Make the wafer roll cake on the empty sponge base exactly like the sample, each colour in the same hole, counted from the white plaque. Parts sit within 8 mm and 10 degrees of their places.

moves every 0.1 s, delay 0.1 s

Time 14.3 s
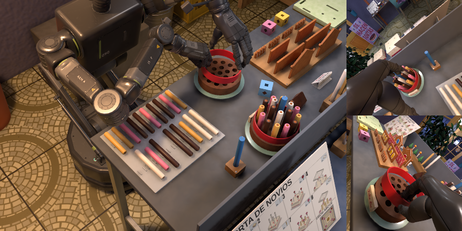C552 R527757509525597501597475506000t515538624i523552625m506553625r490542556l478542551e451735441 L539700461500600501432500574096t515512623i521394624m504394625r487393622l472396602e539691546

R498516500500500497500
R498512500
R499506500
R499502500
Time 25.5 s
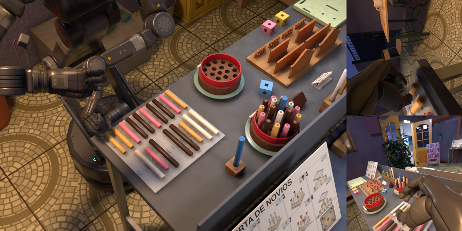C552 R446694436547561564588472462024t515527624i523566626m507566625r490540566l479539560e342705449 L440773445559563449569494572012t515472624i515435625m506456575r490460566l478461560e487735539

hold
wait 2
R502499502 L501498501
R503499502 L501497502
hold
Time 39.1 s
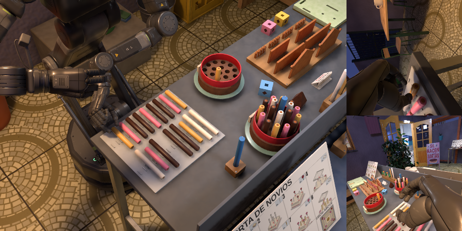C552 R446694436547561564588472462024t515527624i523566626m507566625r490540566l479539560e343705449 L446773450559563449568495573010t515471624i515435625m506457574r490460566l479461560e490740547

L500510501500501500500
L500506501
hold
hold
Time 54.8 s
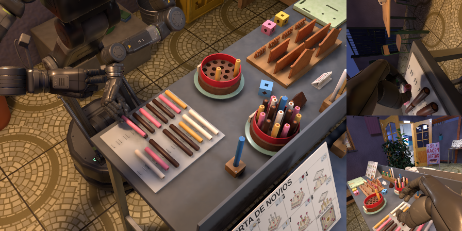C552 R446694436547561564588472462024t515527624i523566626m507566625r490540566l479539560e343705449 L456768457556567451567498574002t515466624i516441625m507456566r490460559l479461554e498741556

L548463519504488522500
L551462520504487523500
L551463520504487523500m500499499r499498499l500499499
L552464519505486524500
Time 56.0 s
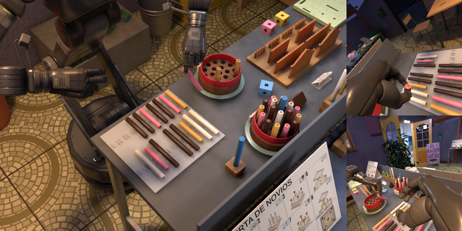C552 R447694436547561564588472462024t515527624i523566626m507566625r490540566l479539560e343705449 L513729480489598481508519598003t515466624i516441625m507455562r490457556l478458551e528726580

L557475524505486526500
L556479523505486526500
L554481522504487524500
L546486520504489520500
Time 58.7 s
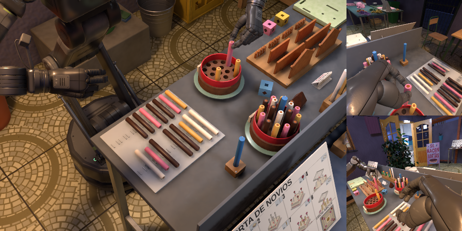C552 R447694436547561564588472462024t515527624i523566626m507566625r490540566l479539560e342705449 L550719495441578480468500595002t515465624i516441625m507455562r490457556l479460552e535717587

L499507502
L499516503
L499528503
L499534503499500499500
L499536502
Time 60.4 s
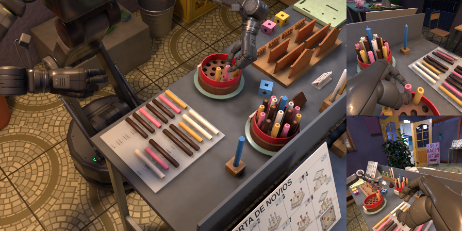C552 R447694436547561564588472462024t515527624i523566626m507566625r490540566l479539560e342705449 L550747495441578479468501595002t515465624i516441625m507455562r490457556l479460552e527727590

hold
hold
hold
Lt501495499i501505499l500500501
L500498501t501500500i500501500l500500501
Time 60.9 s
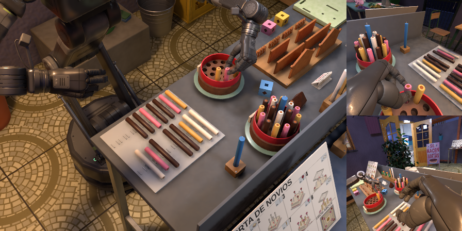C552 R447694436547561564588472462024t515527624i523566626m507566625r490540566l479539560e342705449 L550750495441578479468501595002t515466624i516441625m507455562r490457556l479460552e527728590

Lt500501500i500499500l501500500
Lt500502500i500499500l501500500
Lt500502500i500498500
L500497500t500502500i500498500
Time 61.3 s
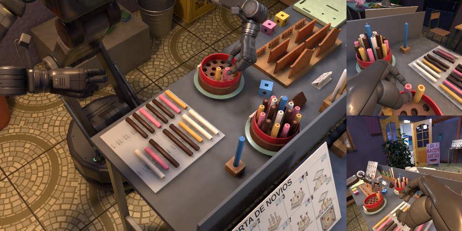C552 R447694436547561564588472462024t515527624i523566626m507566625r490540566l479539560e342705449 L550750495441578479468501595006t515468624i516439626m507455562r490457556l479460552e527728590

L500490500t500503499i500497499
L499482500t500502500m500500502r500501501l500500501
L496476500500501499500t500502500i499497500r500501504l500500502
L491476498500502496500m500501507l500500504
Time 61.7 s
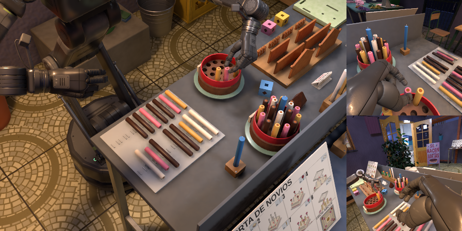C552 R447694436547561564588472462024t515527624i523566626m507566625r490540566l479539560e342705449 L550746495441578479468501595010t515471624i516436625m507455563r490458557l478460553e528727590

L481483494499505491500m500501504r500501507
L471492490497508487500m499501507
L460501486496510482500m499500505r500501504l500500502
L453506483496512478500m500500505r500500502
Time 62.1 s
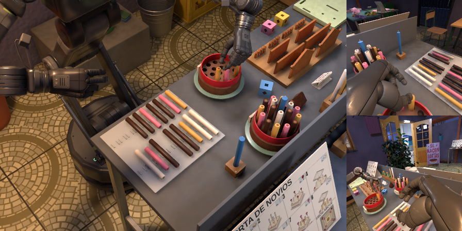C552 R447694436547561564588472462024t515527624i523566626m507566625r490540566l479539560e343705449 L544740493448584481474505596011t515471624i515434625m507456569r490459563l478460556e528726590

L448510482495514475500m500500502r500500502l501500502
L446511481495514475500m500500502
L445513482495514475500
L445513481495514475500l500500501
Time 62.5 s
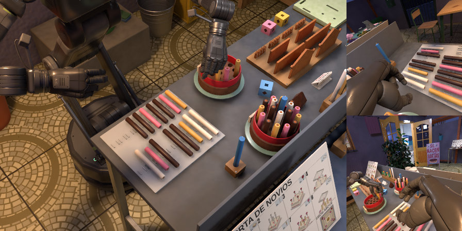C552 R447694436547561564588472462024t515527624i523566626m507566625r490540566l479539560e343705449 L524745485477596482497517598011t515471624i515434625m506457573r490459566l479461559e525730590

L445515482495515474500
L446516482495515474500
L446518482495514474500
L447518482495514475500
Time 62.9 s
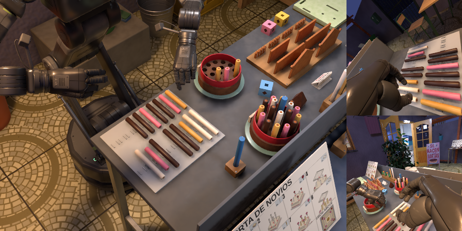C552 R447694436547561564588472462024t515527624i523566626m507566625r490540566l479539560e343705449 L506750479503598479519521596011t515471624i515434625m506457574r490459566l478461559e519735584

L447519483495514475500
L448521483495514474500
L447523483495514474500
L448523483495514474500
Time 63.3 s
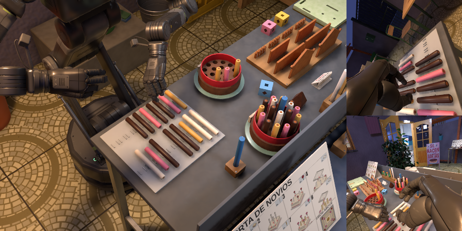C552 R447694436547561564588472462024t515527624i523566626m507566625r490540566l479539560e343705449 L484758471533589468546515588011t515471624i515434625m506457574r490459566l478461559e511741577

L450522484495514475500
L454521485496513477500
L460520488496511481500
L468517490497509485500
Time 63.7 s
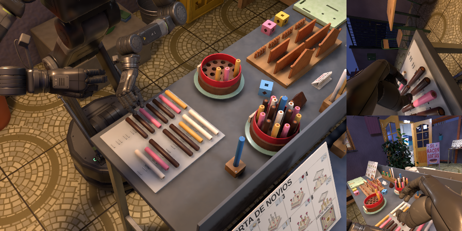C552 R446694436547561564588472462024t515527624i523566626m507566625r490540566l479539560e343705449 L466766464553572455563502577011t515471624i515434625m506457574r490459566l478461559e500745569

L477515493498507489500
L486512496498505493500
L493508499499502497500
L499503500
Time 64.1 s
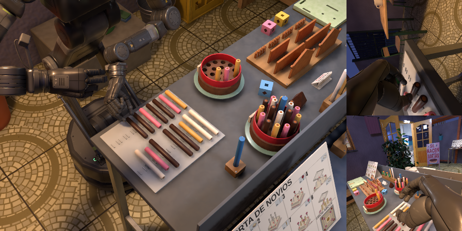C552 R446694436547561564588472462024t515527624i523566626m507566625r490540566l479539560e343705449 L458772461558563448569495572011t515471624i515434625m506457574r490459566l478461559e493747565

L500499500500500500500
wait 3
L501499501
L502499500
hold
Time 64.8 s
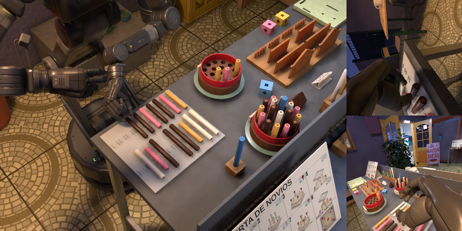C552 R446694436547561564588472462024t515527624i523566626m507566625r490540566l479539560e343705449 L458772461558563448569495572011t515471624i515434625m506457574r490459566l478461559e493747565

L502500500
hold
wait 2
L500503501
L500508501
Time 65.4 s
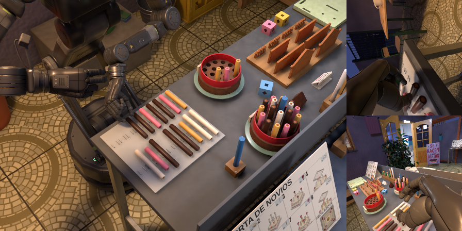C552 R446694436547561564588472462024t515527624i523566626m507566625r490540566l479539560e343705449 L458772461558563448569495572011t515471624i515434625m506457574r490459566l478461559e493747565

L500511501
L501511501
L500507501
hold
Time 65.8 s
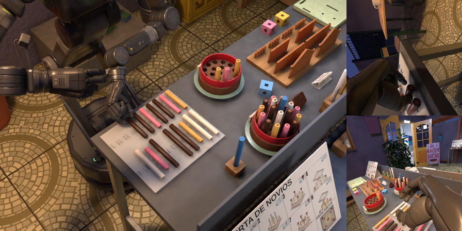C552 R446694436547561564588472462024t515527624i523566626m507566625r490540566l479539560e343705449 L458776461558563448569495572011t515471624i515434625m506457574r490459566l478461559e492748566

hold
hold
L501499500t500498500i500503500
L501500500t500495500i501505500
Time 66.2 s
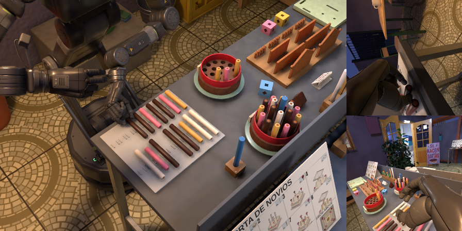C552 R446694436547561564588472462024t515527624i523566626m507566625r490540566l479539560e343705449 L458777461558563448569495572011t515472624i515434625m506457574r490459566l478461559e492748566

Li501506500
Lt500496500i501506500
L501499501t500499500i500502500
Lt501495499i501506498m500500499r500500499l501500499
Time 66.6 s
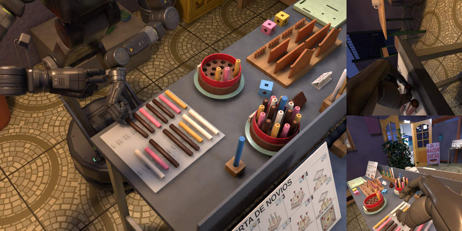C552 R446694436547561564588472462024t515527624i523566626m507566625r490540566l479539560e343705449 L458777461558563448569495572006t515468625i516439626m506457574r490459566l478461559e492748566

Lt501490497i501509496m500500497r500500497l501500497
Lt501488496i501511496
Lm500500497r500500497
L501498500t501489497i502511497m500500497r500500497l501500498
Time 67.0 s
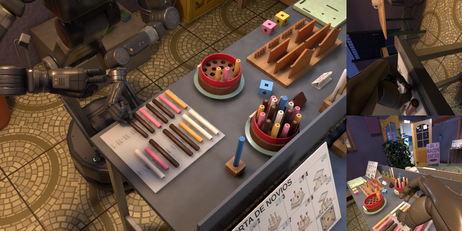C552 R446694436547561564588472462024t515527624i523566626m507566625r490540566l479539560e343705449 L458777461558563448569495572003t515467624i516441625m506456572r490459564l479461557e492748566

L501491500m500500497l501499498
L501483501m500500497r500500497l500500498
L506477503500498503500m500500497r500500497l500500498
L514474506500496507500
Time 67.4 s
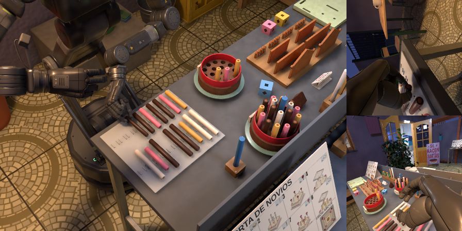C552 R446694436547561564588472462024t515527624i523566626m507566625r490540566l479539560e343705449 L458773461558563448569495572002t515466624i516442625m506456568r490460561l479460554e492747565

L525470509501493511500m500500497r500499497l500499498e518495505
L532466512501491514500e521493507
L539463514501488518500i501509497m500500497r500499498l500499498e522493510
L542461516501487520500
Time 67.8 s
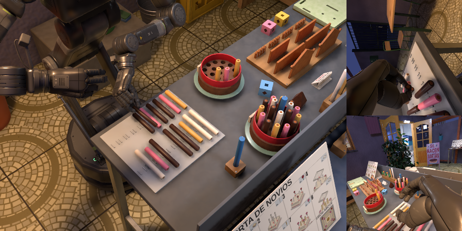C552 R447694436547561564588472462024t515527624i523566626m507566625r490540566l479539560e343706449 L467762464552572454562504578002t516466624i516442625m506456565r490459558l478459552e498746567

L545460516501486521500m500499498r500499499l500499499
L546460517501486521500
L547462517501485522500
L547463518502485522500r499499499
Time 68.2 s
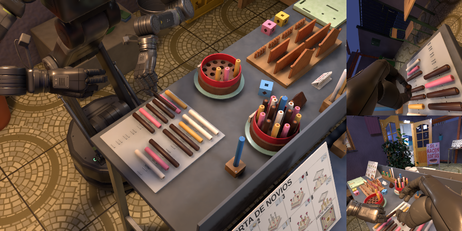C552 R447694436547561564588472462024t515527624i523566626m507566625r490540566l479539560e343706449 L482749470540584463546516587003t516466624i516442625m507455563r490458557l478458551e507743572

L549463518502485523500
L550464518501485523500
L551466519501485523500
L551468520502484523500
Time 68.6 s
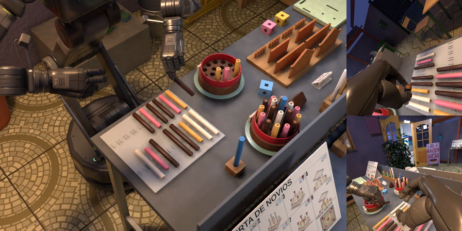C552 R447694436547561564588472462024t515527624i523566626m507566625r490540566l479539560e343706449 L502735477516594471519526595003t516466624i516442625m507455563r489457556l478458551e515738576

L552470520502484524500
L553472520501484524500
L553475520501484524500
L553477521502484524500
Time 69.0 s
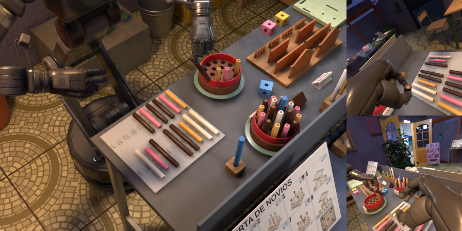C552 R447694436547561564588472462024t515527624i523566626m507566625r490540566l479539560e343706449 L518725484494596474494525597003t516466624i516442625m507455563r489457556l478458551e521733580

L553481522502484524500
L553485522501484524500
L552489521501484524500
L549492520501485523500
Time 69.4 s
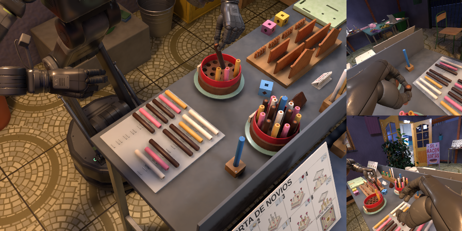C552 R447694436547561564588472462024t515527624i523566626m507566625r490540566l479539560e342706449 L537717491469591472467517593003t516466624i516442625m507455563r489457556l478458551e526729583

L542496518501487520500
L534501515501490516500
L523507511501493510500
L513511506501496505500
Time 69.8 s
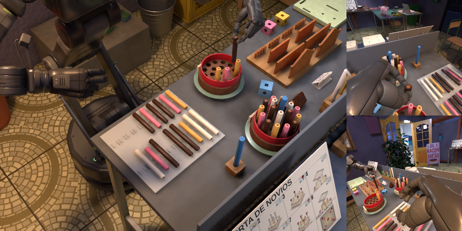C552 R447694436547561564588472462024t515527624i523566626m507566625r490540566l479539560e342706449 L555716498449579466447502585003t516466624i516442625m507455563r489457556l478458551e529725585

L505509503500498502500
hold
hold
hold
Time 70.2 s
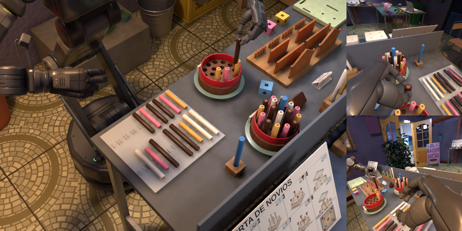C552 R447694436547561564588472462024t515527624i523566626m507566625r490540566l479539560e343706449 L557719499447578465445500583003t516466624i516442625m507455563r489457556l478458551e528726586

hold
hold
L499499501
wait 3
Lt500489497l501501501
hold
hold
Ll501501501
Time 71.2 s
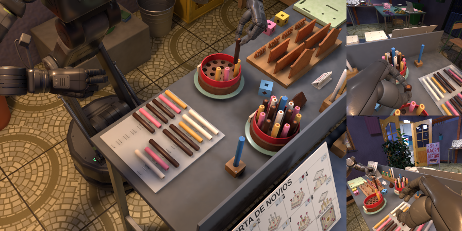C552 R447694436547561564588472462024t515527624i523566626m507566625r490540566l479539560e343706449 L557719499448578465445500583002t515466624i516442625m507455563r489457556l478459551e528726586

hold
Ll501501501
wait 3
L499507501
L499516502501500501500e493508500
L499528502
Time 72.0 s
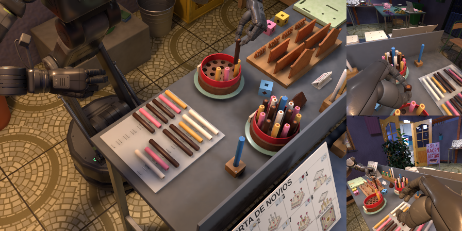C552 R447694436547561564588472462024t515527624i523566626m507566625r490540566l479539560e343706449 L556720499448578465445500583002t515466624i516442625m507455563r489457556l479460552e528726586

L499534502501500501500
L500536502
L500533501
L501526500
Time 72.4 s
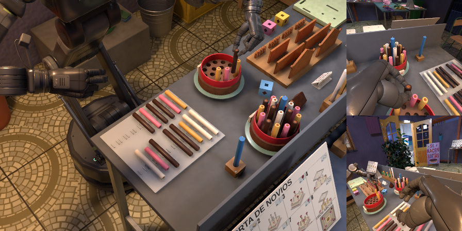C552 R447694436547561564588472462024t515527624i523566626m507566625r490540566l479539560e343705449 L556731499446577466445498583002t515466624i516442625m507455563r489457556l479460552e524731588

L501520499
L501515500
L500512501
L500511501
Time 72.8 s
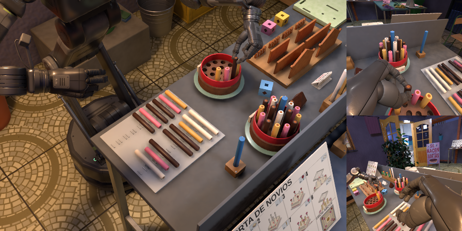C552 R447694436547561564588472462024t515527624i523566626m507566625r490540566l479539560e343705449 L557741499447578466445498583002t515466624i516442625m507455563r489457556l479460552e521734588

L500509501
L500511501
L500513501
L500515501
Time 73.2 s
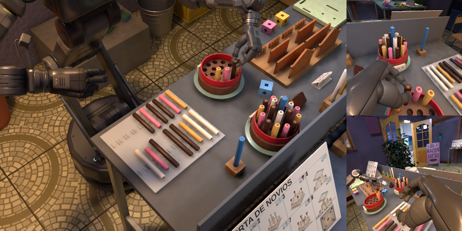C552 R447694436547561564588472462024t515527624i523566626m507566625r490540566l479539560e343705449 L557745499447578466445498583002t515466624i516442625m507455563r489457556l479460552e520735589

L500513501
L500508501
hold
hold
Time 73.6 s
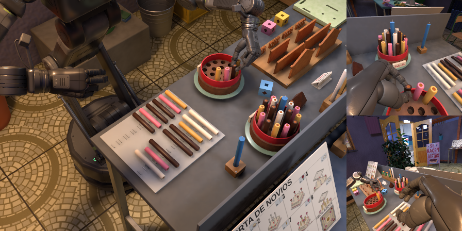C552 R447694436547561564588472462024t515527624i523566626m507566625r490540566l479539560e343706449 L557750499447577466445498583002t515466624i516442625m507455563r489457556l479460552e518736589

hold
Lt500495499i501505499l500500501
L500498500t501500500i500501500l500500501
Lt500501500i500499500l501500500
Lt500502500i500499500l501500500
Lt500502500i500498500
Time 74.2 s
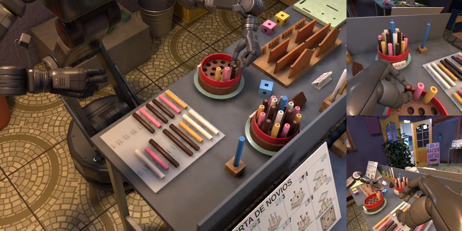C552 R447694436547561564588472462024t515527624i523566626m507566625r490540566l479539560e343705449 L557750499447578466445498583005t515467625i516441626m507455563r489457556l478460553e518736589

L500498501t500502500i500497500
L500490501t500503499i499496499
L499482501t500502500m500500502r500501502l500500501
L494478499500502497500t500502500m500501505l500500502
